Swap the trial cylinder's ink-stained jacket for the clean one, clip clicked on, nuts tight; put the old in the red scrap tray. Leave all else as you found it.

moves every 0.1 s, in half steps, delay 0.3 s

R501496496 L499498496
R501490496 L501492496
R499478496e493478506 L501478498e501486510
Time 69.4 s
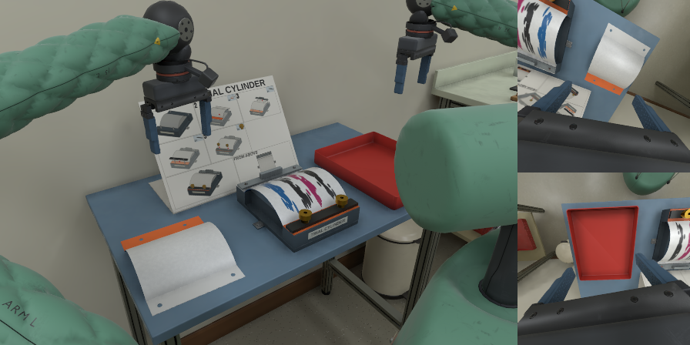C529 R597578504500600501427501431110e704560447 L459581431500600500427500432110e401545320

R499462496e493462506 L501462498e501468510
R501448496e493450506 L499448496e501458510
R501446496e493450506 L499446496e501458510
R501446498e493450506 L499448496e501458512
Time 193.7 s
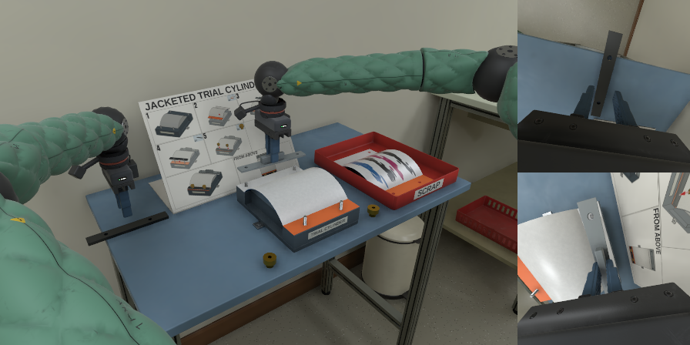C529 R505622487500600499448501586011e628556456 L415634448500600500447500585035e427548323

R501500498502500499500
hold
hold
hold
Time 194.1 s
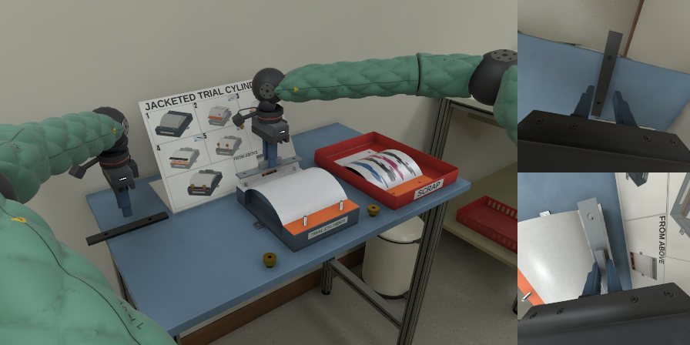C529 R505625487500600500447500585011e628557456 L415634448500600500447500585035e427548323

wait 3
R499504496
R501510496500498500500
R501514496
R499516498
R499518498
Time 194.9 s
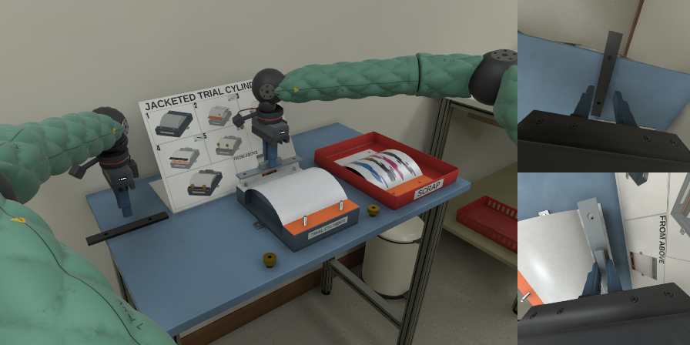C529 R505626487500600500447500585011e628558457 L415634448500600500447500585035e427548323

R499518498
R501516496
R498518494
R498518494
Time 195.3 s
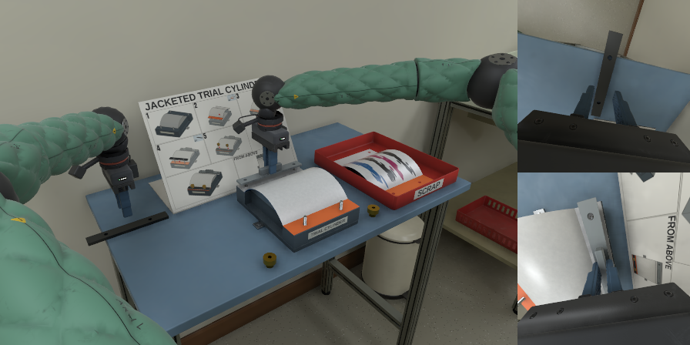C529 R505630487501600500446500584011e628560457 L415634448500600500447500585035e427548323

R499520496
R499524496498500501500
R499528496
hold
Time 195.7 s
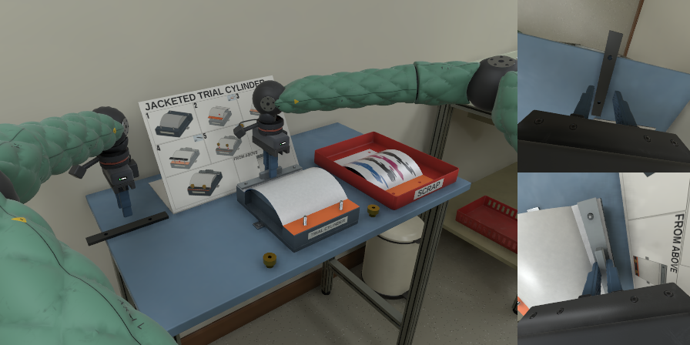C529 R505632487500600501446499584011e628561457 L415633448500600500447500585035e427549324

hold
R498518494 L498518499
R498508494e484506500 L498536499
R497502495 L499544498
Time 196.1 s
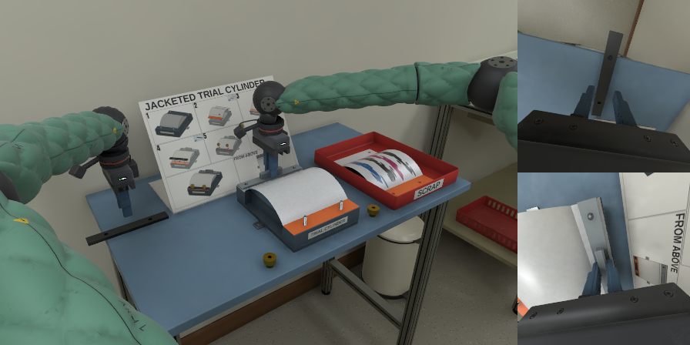C529 R505632487500600501446499584011e627562457 L415634448500600500447500585035e427549324

R497496495 L501538498
R497492495 L501528496
R497490495 L501518496
L499510496
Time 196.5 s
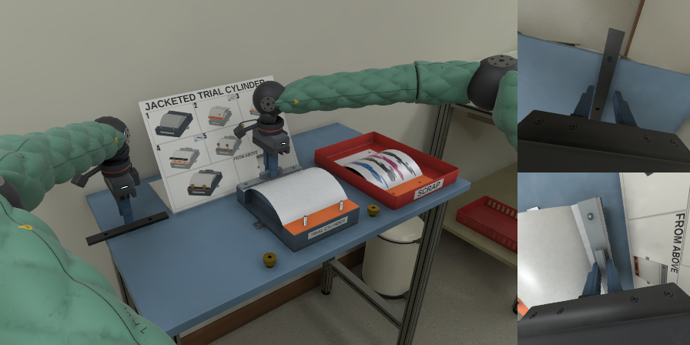C529 R505632487500600500446500584011e628561457 L415641448500600500447500585035e427553325

L501506496
hold
hold
L499496496
